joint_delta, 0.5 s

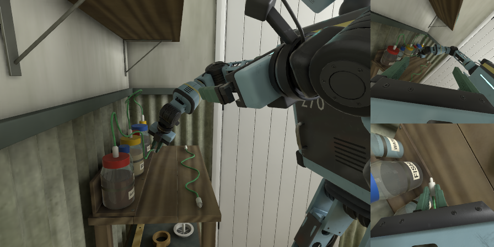R joints 103 54 -121 88 54 -61 -9, 543 -476 69, 31 -42 -85, -79 38 -48, 15. L joints 40 38 -4 123 -71 64 -8, 410 145 399, 18 -98 -7, -88 -19 43, 110. Torso joints 488. Base. Camera 548 502 399, -15 -97 -21, -99 15 0

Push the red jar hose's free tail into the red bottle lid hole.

R563678610683467526846485 L502500500501500500501500 T499 B500500500
